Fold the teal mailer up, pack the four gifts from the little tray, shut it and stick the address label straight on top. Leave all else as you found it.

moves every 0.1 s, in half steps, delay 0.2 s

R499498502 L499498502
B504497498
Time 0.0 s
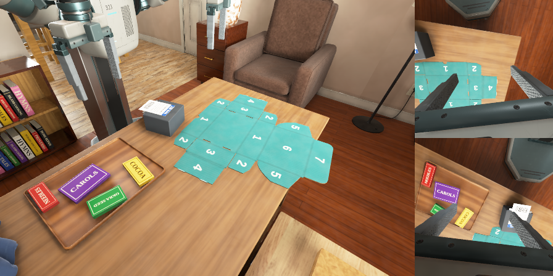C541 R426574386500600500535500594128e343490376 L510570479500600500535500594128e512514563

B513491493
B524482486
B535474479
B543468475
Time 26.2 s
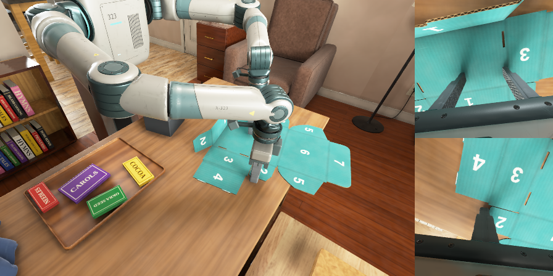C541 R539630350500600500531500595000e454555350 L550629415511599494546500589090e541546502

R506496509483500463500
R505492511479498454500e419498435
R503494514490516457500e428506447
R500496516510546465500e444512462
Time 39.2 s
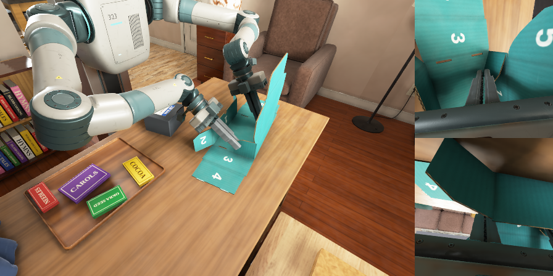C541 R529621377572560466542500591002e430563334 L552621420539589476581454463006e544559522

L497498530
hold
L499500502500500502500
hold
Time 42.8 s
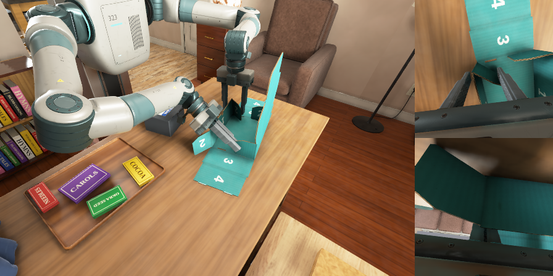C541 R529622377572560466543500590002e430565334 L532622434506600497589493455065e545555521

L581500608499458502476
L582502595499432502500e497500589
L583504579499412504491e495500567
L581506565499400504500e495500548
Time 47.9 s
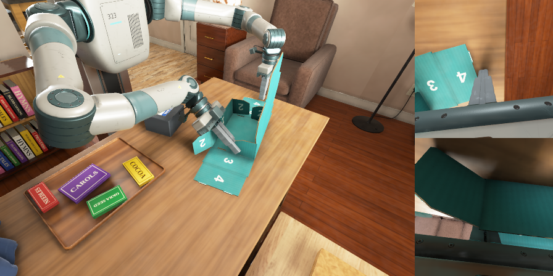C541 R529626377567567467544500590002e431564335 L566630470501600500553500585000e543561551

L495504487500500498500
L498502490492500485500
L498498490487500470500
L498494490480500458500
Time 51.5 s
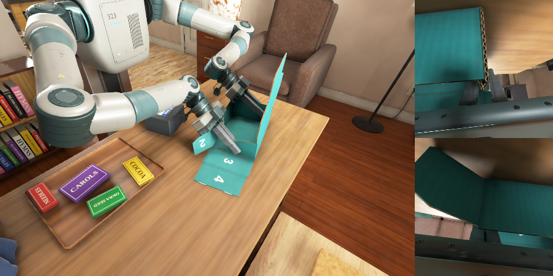C541 R529626377566567467544500590002e432563335 L560620423576555466539503592022e542573523

L504508509
hold
hold
hold
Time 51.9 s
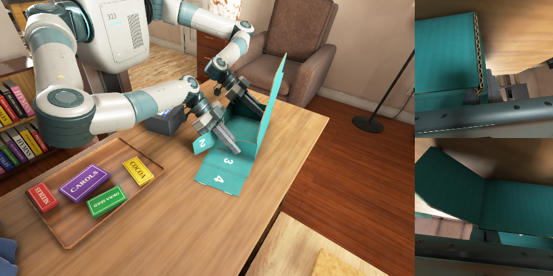C541 R529626377566567467544500590002e432563335 L561621424576556467539501592011e542572525

hold
hold
hold
hold
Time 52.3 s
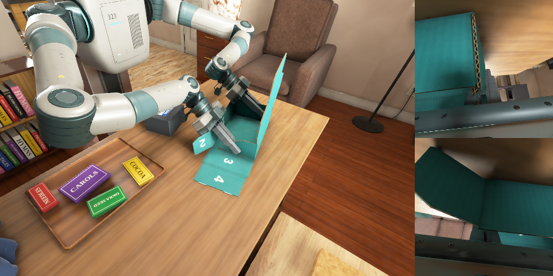C541 R529626377566567467544500590002e432563335 L561621425575557467540501592009e542572525

hold
hold
hold
R499520502502498510520 L502504500500498498508
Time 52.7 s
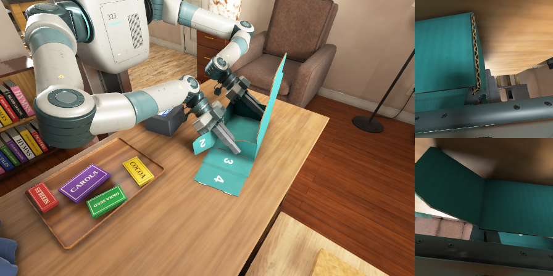C541 R529626377566567467544500590002e432563335 L561621425575557467540500592009e542572525

R499500502502498510522e503482497 L501508498497500495500
R497456503 L501514498496500491500
R487418505501498504492e498444490 L502522500495500489500
R476386512e495428489 L500530502498500490500
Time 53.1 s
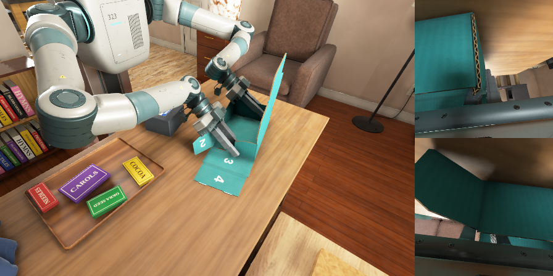C541 R529627377564570468543501590024e433562335 L561621425576556467540501592010e542573525

R462380515499494504494e486420485 L499540502498500492500
R440406516491468525500e468406477 L499548502498500492500
R414438512481438550500 L498556500496500491500
R396466511473416568500 L498554500
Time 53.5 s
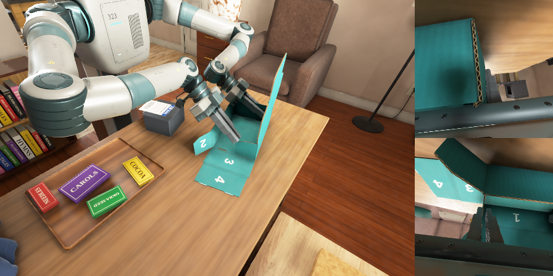C541 R525609379564571470541502591009e430549332 L561622425578553466539500592010e541574524

R389478510471404577491 L500548500
R396490513473396574500 L502536501494500485500
R409502516477390569500 L502526501495498487500
R424520518482384562500 L503520503
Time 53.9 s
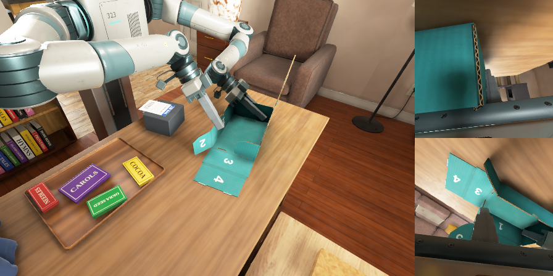C541 R506602381542590485484524596000e422532329 L561624424576555466540501592009e541574525

R437536521486382555500 L504514501497498488490
R447566521491392547500e527512510 L504512501
R459590518495410538500e536530512 Le497514495
R480592509498440525500
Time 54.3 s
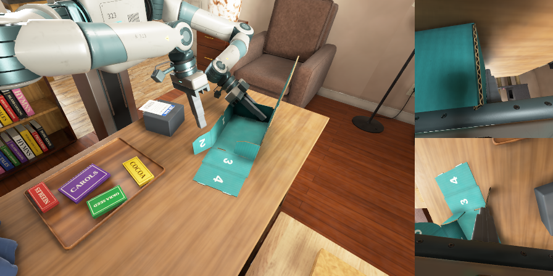C541 R495608384517599495423516562000e422529330 L561624424576556466540501592009e541574525

R499576494
R528546462
R550522435498498500530
R562508440
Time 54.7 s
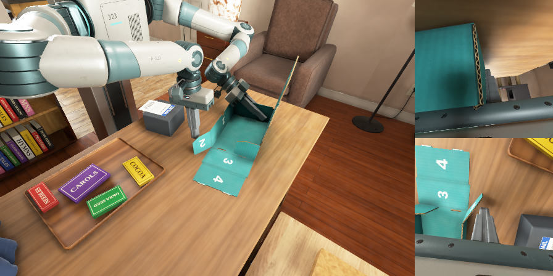C541 R494621383506600498409507540000e427535331 L561624424576556466540500591009e541574525

R560504467500500498540
R556502509500500498534
R552502545500500498514e562498535
R548500573
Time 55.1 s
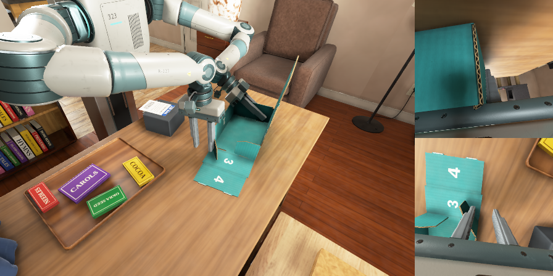C541 R503622377506600498408507540064e430537333 L561624425576556467539500592009e541574524

R542500589500500500474
R531498585500500500500
R516498576500500500477
R505498556
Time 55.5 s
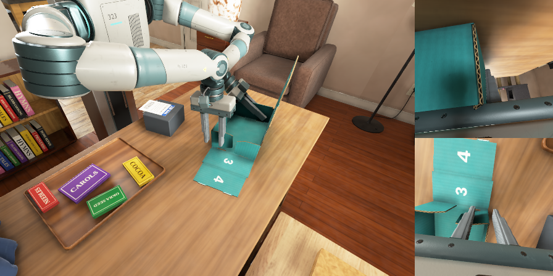C541 R510622387506600497409507540030e441536340 L561624424576556467540500591009e541574525

R504496542
R506496534
R506498525501498498531
R501500520501496498500
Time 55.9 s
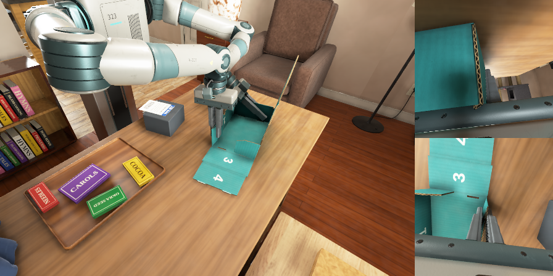C541 R510622394506600496409507541009e445536342 L561624425575556465542501591009e542573527

R493502498500498500532
R494502466
R499502434
R492502407e448502463
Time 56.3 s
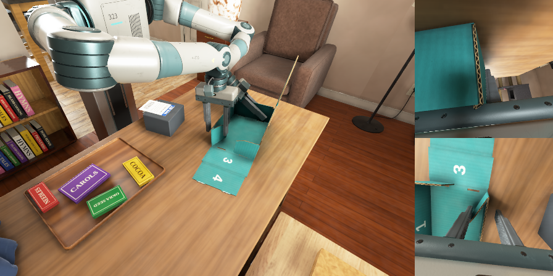C541 R511622397506600497409507540062e445536342 L561624425575556466541500591009e542573526

R480502390500504500474e432502455
R470500376500520500500e423500453
R469500370502542500469e424502457
R480502375502570501500e443506468
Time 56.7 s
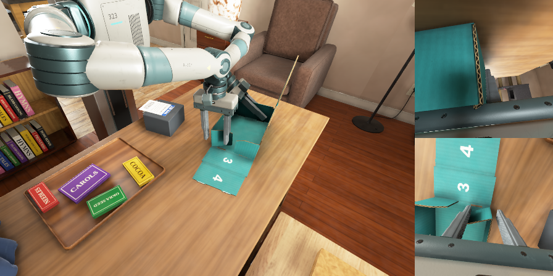C541 R508622379506600497410507543036e435537335 L561624425575556466541500591009e542573526

R493504386504590501491e462506480
R504506396505600503500
R507508402505604503492
R507508402505606503500
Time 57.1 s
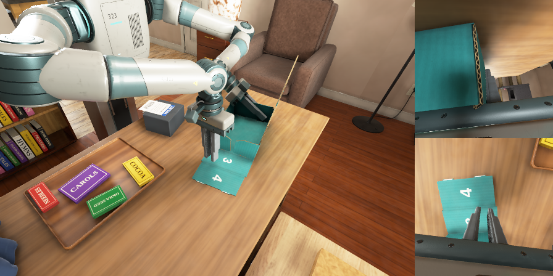C541 R506623361505600497432505573017e426537331 L561624425575557466542500591009e541573526

R508508404503606503492e498512499 L502512500
R508508405503606503500e502506501
R510508411503600503500
R506506437502572501500
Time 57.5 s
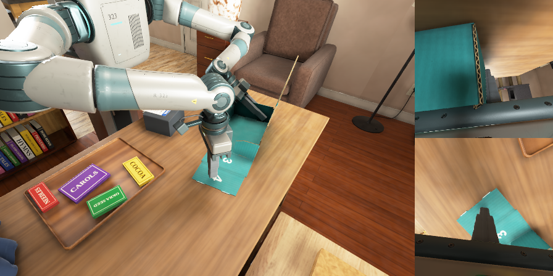C541 R507624343501600499493501600000e425539330 L561624425575556465542500591009e542573526

R502502465
hold
hold
hold
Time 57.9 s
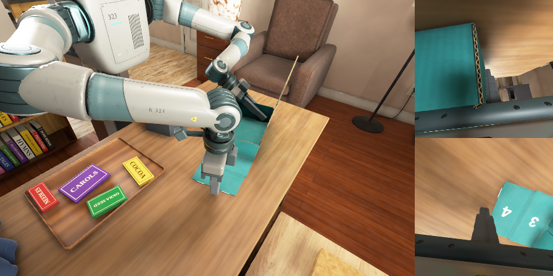C541 R508625335500600500525500597000e425540330 L561624425575557466542500591009e542573526

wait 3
R500498502
hold
hold
R499498502500502500500 L502512500495494487508
hold
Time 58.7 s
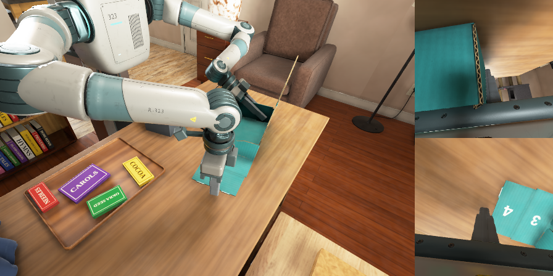C541 R508625335500600500525500597000e425540330 L561624425575557466542500591009e542573526

L504516499495496487500
L503522497494498485500
L505532495492500483500
L505542497491500481500
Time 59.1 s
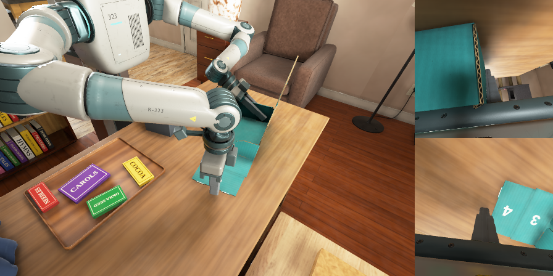C541 R508625335500600500525500597000e425540330 L561624424575557466542500591009e541573526

L505546497491500480500
hold
hold
hold
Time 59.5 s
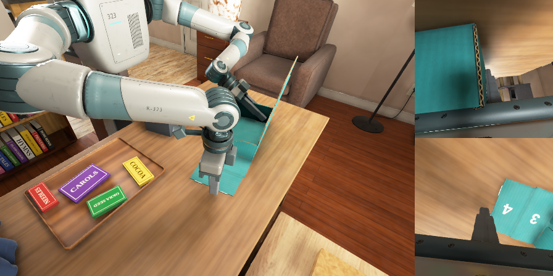C541 R508625335500600500525500597000e425540330 L561624423575555463544501590010e541574526

L506542507494492485500
L506530507495492487500
L506522507e493520489
L508514506495492487500
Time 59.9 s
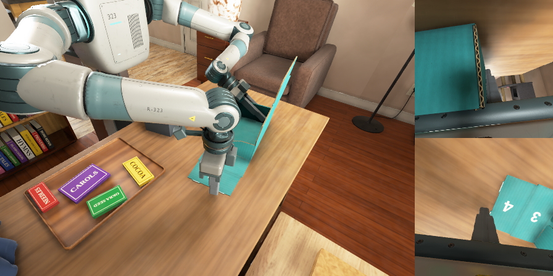C541 R508625335500600500526500597000e425540330 L560624423574556463544501590010e541574526

L507510504497494488500
hold
hold
L507510502495496487500
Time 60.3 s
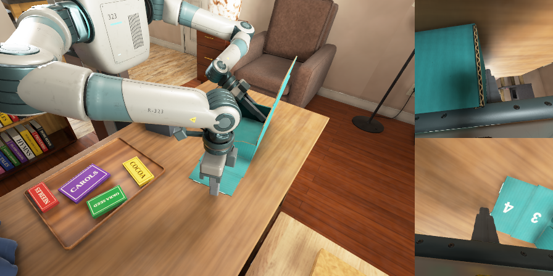C541 R508625335500600500525500597000e425540330 L560624423574556464543500590010e542573526

hold
hold
R488514509500504500500 L506510499495498487490
R478528518500508500500 L505510495495500487500
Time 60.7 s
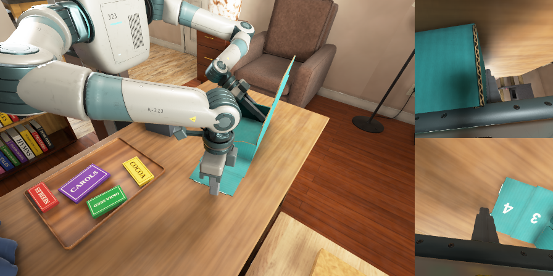C541 R508625335500600500526500597000e425540330 L561624424575556464543500590010e542573526

R478534520500508500500
R488526517
R500516516
R506508517
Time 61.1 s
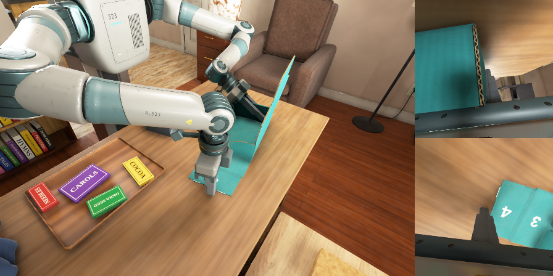C541 R505629338500600500529500596000e423542329 L560624423574556463544500590009e542573526

R506502515 L506510499493498487500
R505502511500500498500
R504498509494500483500
R504496509486500468500
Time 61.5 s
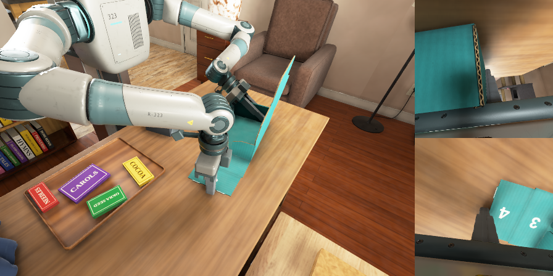C541 R506630339500600499530501596000e424542329 L560624423574556463544500590009e542573526

R504492509482500457500e430494474
R504490509483504453500
R501492512499530461500
R499492515522554470500
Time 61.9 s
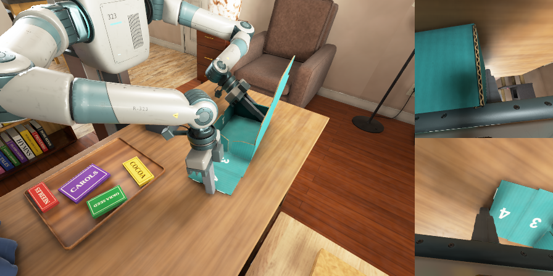C541 R506629339519597489531505595000e414541326 L560624423574556463544500590009e542573526

R502486516542552480500
R504476518552530486500
R510460524556506487500
R516444533557492488500
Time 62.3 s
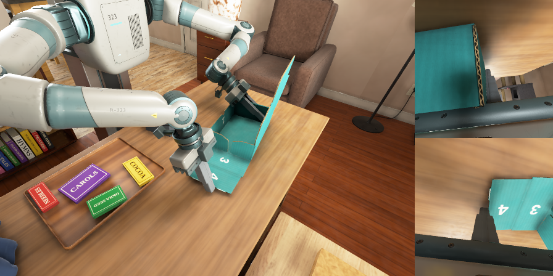C541 R505627340531595497554485583000e404544323 L560624423574556463545500590009e542573526

R525434545551484490500e491504498
R530428557539480493500e513498503
R534428566523478494500
R541430570509480496500
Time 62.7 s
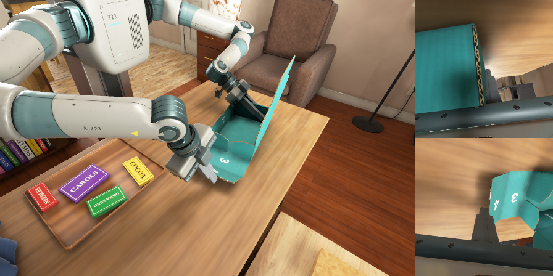C541 R509616347535589528546457578000e401545322 L560624423574556463544500590009e542573526

R559430566497488497500
R579430565486496495500
R590440567477506489500e583452528
R591454573470514478514e570450526
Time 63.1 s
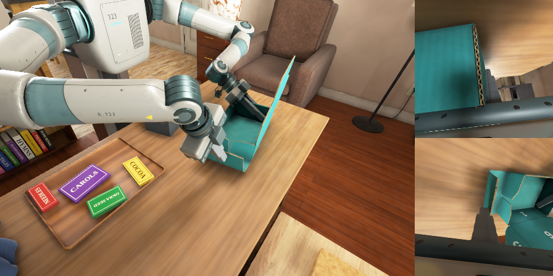C541 R517607356534589530540457581000e410541324 L561624423574556464544500590009e542573526

R581474573464518470500e557462523
R570490568463518464540e550478521
R552510555462516460540e541496517
R537522543464516459528e536520514
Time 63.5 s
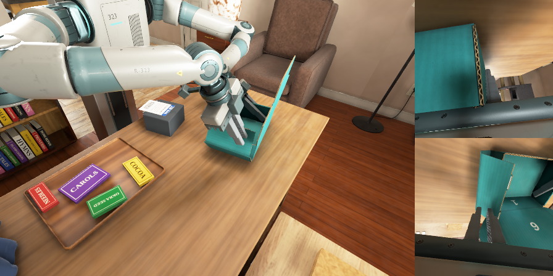C541 R530601367548587510542468585044e420534328 L561624423574557464543500590009e542573525

R527534535464514459500
R522538530464512461491
R519544526467510465500
R516548523470508470483
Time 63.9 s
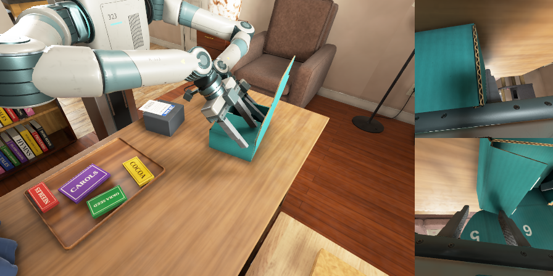C541 R536607374568572485543478588063e426539330 L560624423574557463545500590009e542573526

R509556512474506477500e533574519
R502562501477504483485e525566517
R499566494478502493500
R495568497478500501487 L505510495493500487500
